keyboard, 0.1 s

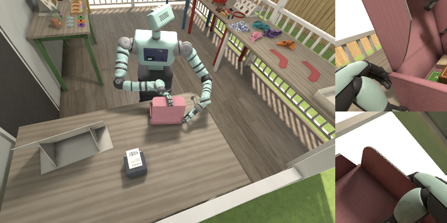R 76 840 697, 29 48 -83, 16 -88 -45, 72, tips 13 -2 105, 18 82 105, 3 82 105. L 199 993 699, -53 85 -5, 35 27 90, 44, tips 12 -11 105, 18 -68 106, 4 -68 105. Base. Camera 1839, 6 79 61, 100 -7 0

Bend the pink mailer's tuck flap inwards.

R> r9 w1 i4 j1 x6 L> x1
